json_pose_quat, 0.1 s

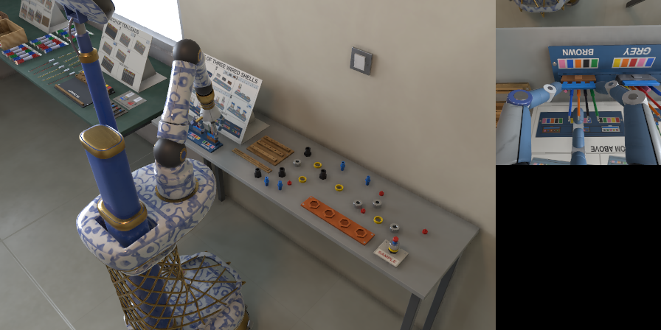R 440 218 835, 12 0 -99, 52 85 6, 52, tips 0 -36 147, 32 19 147, -25 14 145. Base. Camera -623 -1099 2099, 52 55 -66, 70 -72 -4
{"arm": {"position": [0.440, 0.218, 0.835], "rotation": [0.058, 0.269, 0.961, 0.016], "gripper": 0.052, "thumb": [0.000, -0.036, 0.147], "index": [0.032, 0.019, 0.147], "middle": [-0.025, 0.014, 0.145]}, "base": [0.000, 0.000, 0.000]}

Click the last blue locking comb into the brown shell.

{"arm": {"position": [0.440, 0.218, 0.833], "gripper": 0.037, "thumb": [0.000, -0.029, 0.145], "index": [0.026, 0.011, 0.146]}}
